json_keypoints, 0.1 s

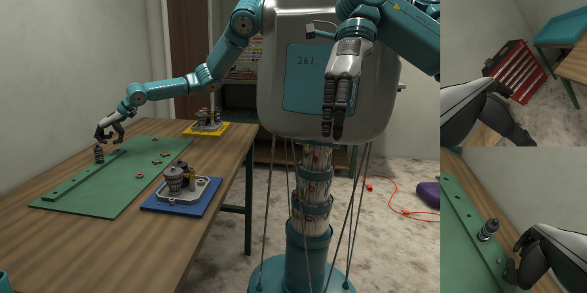R 196 -732 60, 3 -6 -100, 45 -89 7, 9, tips 17 30 107, 18 64 108, 6 43 74. L 468 66 316, 0 0 -100, -100 0 0, 96, tips 15 12 123, 21 -106 124, 4 -106 125. Base. Camera 1014 95 471, -85 -38 -37, -40 91 -2
{"right": {"points": [192.4, -724.7, 179.8, 189.5, -719.5, 59.0, 202.4, -745.1, 61.0], "thumb": [17.3, 29.9, 106.7], "index": [17.6, 63.8, 108.0], "middle": [6.3, 43.4, 74.0]}, "left": {"points": [468.1, 66.1, 435.7, 410.1, 66.1, 315.7, 526.1, 66.1, 315.7], "thumb": [15.2, 12.0, 123.1], "index": [21.2, -105.7, 124.2], "middle": [4.1, -106.2, 125.3]}, "base": [0.0, 0.0, 0.000]}

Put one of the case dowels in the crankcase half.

{"right": {"points": [197.9, -722.4, 163.8, 195.1, -717.2, 43.1, 207.8, -742.6, 45.0], "thumb": [17.4, 29.8, 106.7], "index": [17.3, 64.0, 108.1], "middle": [6.2, 43.5, 73.4]}, "left": {"points": [468.1, 66.0, 435.7, 410.2, 66.0, 315.6, 526.2, 66.1, 315.7]}}
